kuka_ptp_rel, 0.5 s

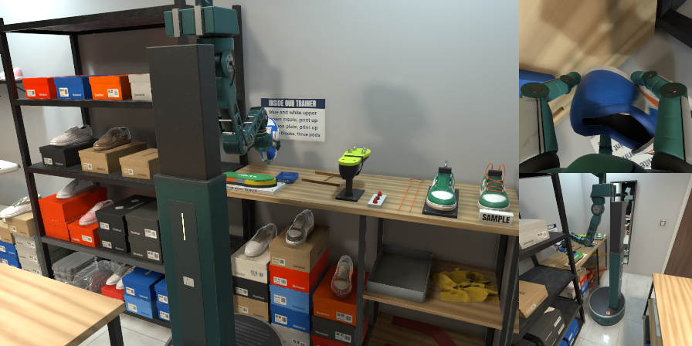R joints -7 16 102 -6 -112 -14, 565 58 115, 69 14 -71, 65 30 69, 86, tips 0 -50 152, 45 26 153, -45 26 153. Torso joints 782. Base. Camera -1141 -853 559, 84 47 -27, 48 -87 -3

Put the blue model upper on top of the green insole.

PTP_REL {A1 -8.69, A2 -7.32, A3 8.90, A4 11.04, A5 0.11, A6 43.92}
GRIP(70.8)
SET_middle({middle_x 0.0, middle_y 1.0, middle_z -1.0})
